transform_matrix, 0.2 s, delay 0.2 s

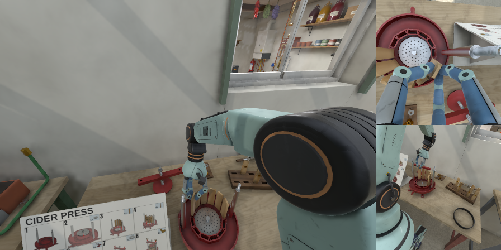R 363 121 194, -36 14 -92, 47 88 -5, 4, tips 0 -16 146, 4 5 145, -7 5 144. Base. Camera 65 193 693, 85 -16 -50, -18 -98 0
matrix: -0.806 0.467 -0.364 0.363 0.447 0.883 0.143 0.121 0.388 -0.047 -0.921 0.194; gripper: 0.004; thumb: 0.000 -0.016 0.146; index: 0.004 0.005 0.145; middle: -0.007 0.005 0.144
base: 0.000 0.000 0.000

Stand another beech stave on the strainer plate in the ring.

matrix: -0.814 0.448 -0.369 0.365 0.428 0.893 0.139 0.121 0.392 -0.044 -0.919 0.184; gripper: 0.000; thumb: 0.000 -0.001 0.138; index: -0.011 -0.007 0.133; middle: 0.008 -0.005 0.133
